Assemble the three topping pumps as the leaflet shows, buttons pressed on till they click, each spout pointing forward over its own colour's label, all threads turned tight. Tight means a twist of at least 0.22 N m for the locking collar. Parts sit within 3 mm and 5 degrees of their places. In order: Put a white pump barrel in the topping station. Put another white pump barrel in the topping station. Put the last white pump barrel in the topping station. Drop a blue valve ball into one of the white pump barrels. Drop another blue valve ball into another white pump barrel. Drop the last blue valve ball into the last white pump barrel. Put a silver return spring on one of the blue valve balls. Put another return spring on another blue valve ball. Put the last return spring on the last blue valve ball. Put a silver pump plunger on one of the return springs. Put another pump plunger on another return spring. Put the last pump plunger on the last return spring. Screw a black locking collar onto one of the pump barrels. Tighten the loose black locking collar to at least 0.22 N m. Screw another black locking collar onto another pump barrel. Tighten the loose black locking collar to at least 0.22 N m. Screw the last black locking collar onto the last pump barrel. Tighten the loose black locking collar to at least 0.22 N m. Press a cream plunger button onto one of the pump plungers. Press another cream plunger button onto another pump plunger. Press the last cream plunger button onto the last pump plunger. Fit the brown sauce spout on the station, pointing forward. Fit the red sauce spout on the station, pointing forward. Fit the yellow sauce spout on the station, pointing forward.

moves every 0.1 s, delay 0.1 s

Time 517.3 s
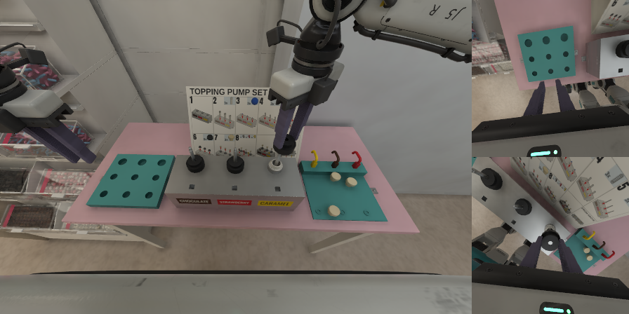C552 R532574320500600499583500555041e601516291 L406579311500600500600500497028e367526248 E500552

R500522500
R500518500
R500512500
R500505500
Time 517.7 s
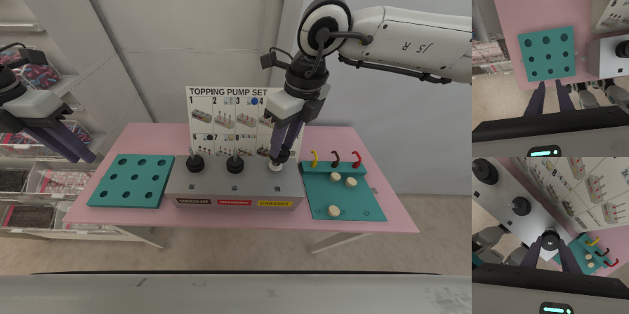C552 R532583320500600500582500557041e601520292 L406579311500600500600500497028e367526248 E500552

hold
hold
R501501500
hold
R501503500
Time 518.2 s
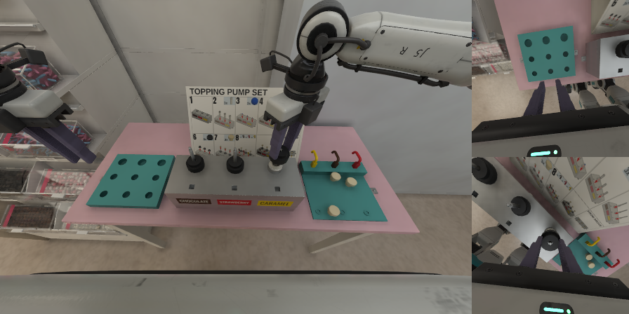C552 R532584320500600500582500557041e602521292 L406579311500600500600500497028e367527248 E500552

R500505500
R500504500
hold
hold
